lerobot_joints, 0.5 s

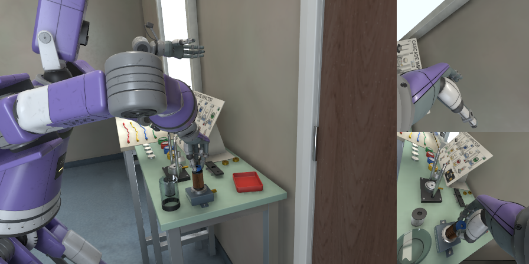R joints 131 26 -116 115 70 -35 38, 441 57 118, 1 -1 -100, 45 89 0, 18, tips 14 29 124, 25 62 125, 5 63 126, -10 43 56. L joints 68 48 23 132 35 -98 123, 483 401 498, 94 -33 3, -32 -90 28, 96, tips 15 12 123, 21 -106 124, 4 -106 125, -13 -107 122. Torso joints 421. Base. Camera 442 -757 473, 1 96 -28, 100 -4 -8
{"right_j1.pos": 131.5, "right_j2.pos": 25.6, "right_j3.pos": -116.1, "right_j4.pos": 114.7, "right_j5.pos": 70.2, "right_j6.pos": -34.6, "right_j7.pos": 37.9, "right_grip.pos": 19, "right_thumb_x.pos": 14.3, "right_thumb_y.pos": 28.9, "right_thumb_z.pos": 123.5, "right_index_x.pos": 24.5, "right_index_y.pos": 62.1, "right_index_z.pos": 125.1, "right_middle_x.pos": 5.2, "right_middle_y.pos": 62.7, "right_middle_z.pos": 125.5, "right_ring_x.pos": -10.0, "right_ring_y.pos": 42.8, "right_ring_z.pos": 55.7, "left_j1.pos": 67.6, "left_j2.pos": 47.8, "left_j3.pos": 22.6, "left_j4.pos": 131.8, "left_j5.pos": 34.6, "left_j6.pos": -97.7, "left_j7.pos": 122.9, "left_grip.pos": 100, "left_thumb_x.pos": 15.0, "left_thumb_y.pos": 12.0, "left_thumb_z.pos": 123.1, "left_index_x.pos": 21.1, "left_index_y.pos": -105.6, "left_index_z.pos": 124.2, "left_middle_x.pos": 4.0, "left_middle_y.pos": -106.2, "left_middle_z.pos": 125.3, "left_ring_x.pos": -12.6, "left_ring_y.pos": -106.9, "left_ring_z.pos": 121.5, "t1.pos": 420.9, "forward.pos": 0.0, "left.pos": 0.0, "turn_left.pos": 0.0}

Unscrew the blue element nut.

{"right_j1.pos": 115.9, "right_j2.pos": 26.1, "right_j3.pos": -97.7, "right_j4.pos": 97.8, "right_j5.pos": 109.8, "right_j6.pos": -50.9, "right_j7.pos": -38.0, "right_grip.pos": 3, "right_thumb_x.pos": 15.2, "right_thumb_y.pos": 53.5, "right_thumb_z.pos": 114.7, "right_index_x.pos": 21.8, "right_index_y.pos": 48.0, "right_index_z.pos": 120.1, "right_middle_x.pos": 5.4, "right_middle_y.pos": 48.2, "right_middle_z.pos": 119.2, "right_ring_x.pos": -9.9, "right_ring_y.pos": 42.6, "right_ring_z.pos": 55.7, "left_j1.pos": 67.5, "left_j2.pos": 47.8, "left_j3.pos": 22.6, "left_j4.pos": 131.8, "left_j5.pos": 34.6, "left_j6.pos": -97.6, "left_j7.pos": 122.8, "left_grip.pos": 100, "left_thumb_x.pos": 15.0, "left_thumb_y.pos": 12.0, "left_thumb_z.pos": 123.1, "left_index_x.pos": 21.1, "left_index_y.pos": -105.6, "left_index_z.pos": 124.2, "left_middle_x.pos": 4.0, "left_middle_y.pos": -106.2, "left_middle_z.pos": 125.3, "left_ring_x.pos": -12.6, "left_ring_y.pos": -106.9, "left_ring_z.pos": 121.5, "t1.pos": 421.0, "forward.pos": -0.1, "left.pos": -0.2, "turn_left.pos": 0.0}
